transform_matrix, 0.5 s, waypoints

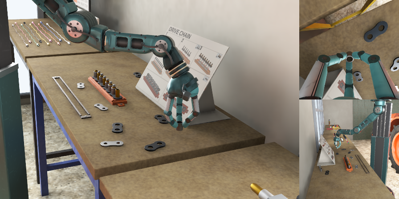R 55 -582 56, 0 0 -100, 27 96 0, 17, tips 0 -16 152, 16 9 152, -14 8 152. Base. Camera -1065 -699 551, 92 18 -35, 20 -98 4
matrix: -0.963 0.270 0.002 0.055 0.270 0.963 -0.001 -0.582 -0.002 -0.001 -1.000 0.056; gripper: 0.017; thumb: 0.000 -0.016 0.152; index: 0.016 0.009 0.152; middle: -0.014 0.008 0.152
base: 0.000 0.000 0.000

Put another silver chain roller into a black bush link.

matrix: -0.958 0.287 0.003 0.091 0.287 0.958 0.000 -0.544 -0.003 0.001 -1.000 0.070; gripper: 0.002; thumb: 0.000 -0.007 0.148; index: 0.004 0.002 0.146; middle: -0.005 0.003 0.147
